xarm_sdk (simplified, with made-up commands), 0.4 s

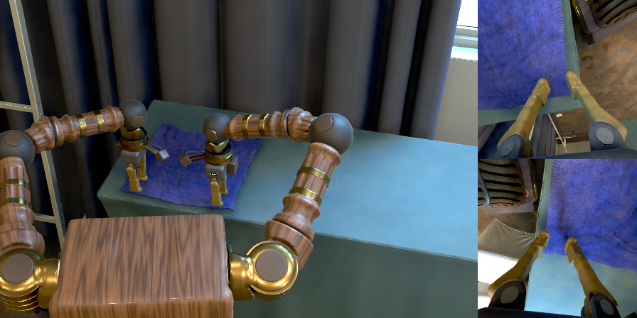R 447 -152 782, 0 0 -100, 96 -29 0, 29. L 512 53 782, 0 0 -100, -95 30 0, 29. Camera -972 -125 2041, 78 -4 -63, -5 -100 0
right.set_servo_cartesian([447.5, -151.6, 781.6, -179.9, 0.1, 72.9])
right.set_gripper_position(247)
left.set_servo_cartesian([511.9, 53.4, 782.4, 179.8, 0.2, -107.4])
left.set_gripper_position(250)

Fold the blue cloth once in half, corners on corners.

right.set_servo_cartesian([448.1, -151.7, 770.4, -179.9, 0.1, 72.8])
left.set_servo_cartesian([512.2, 53.5, 770.6, 179.9, 0.2, -107.4])
